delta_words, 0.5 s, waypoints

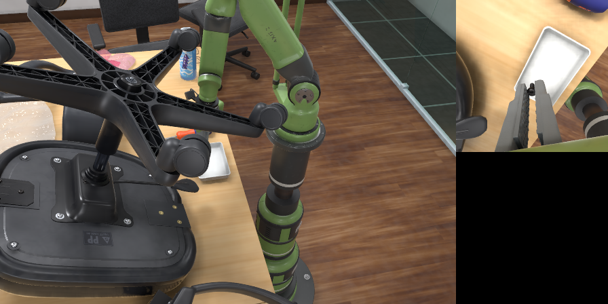R -53 853 910, -10 99 1, 60 6 80, 11. Camera 957, 2 70 72, 100 -3 0

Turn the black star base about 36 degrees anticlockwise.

R left 13 up 189 near 68 tipaway 11 ccw 16 tipleft 20 close 11
